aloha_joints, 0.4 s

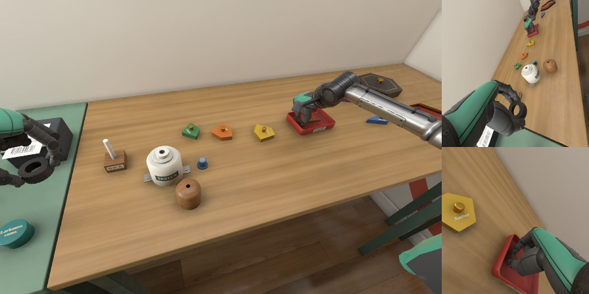R joints 51 68 -49 86 52 -52 13, 584 -472 844, 1 -26 -97, 100 5 0, 2, tips 16 35 125, 16 59 126, 7 45 63, -11 43 56, -22 41 51. L joints 130 81 -115 127 101 -55 -4, 424 198 1004, 0 -1 -100, -65 76 -1, 37, tips 15 -20 125, 24 -72 125, 6 -73 125, -10 -43 55, -22 -42 50. Torso joints 233. Base. Head -17 39. Camera 141 -25 1285, 65 -23 -73, -29 -96 4
[2.269, 1.406, -2.004, 2.224, 1.770, -0.960, -0.074, 0.39, 0.015, -0.020, 0.125, 0.024, -0.072, 0.125, 0.006, -0.073, 0.125, -0.010, -0.043, 0.055, -0.022, -0.042, 0.050, 0.897, 1.183, -0.855, 1.497, 0.899, -0.914, 0.231, 0.02, 0.016, 0.035, 0.125, 0.016, 0.059, 0.126, 0.007, 0.045, 0.063, -0.011, 0.043, 0.056, -0.022, 0.041, 0.051, 0.233, 0.000, 0.000, 0.000, -0.298, 0.681]

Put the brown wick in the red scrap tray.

[2.269, 1.405, -2.004, 2.224, 1.770, -0.960, -0.074, 0.23, 0.015, -0.031, 0.123, 0.023, -0.068, 0.124, 0.006, -0.067, 0.124, -0.010, -0.044, 0.055, -0.021, -0.041, 0.051, 0.898, 1.183, -0.854, 1.496, 0.899, -0.914, 0.231, 0.10, 0.016, 0.028, 0.125, 0.016, 0.065, 0.126, 0.007, 0.044, 0.064, -0.011, 0.043, 0.057, -0.021, 0.041, 0.052, 0.233, 0.000, 0.000, 0.000, -0.299, 0.681]
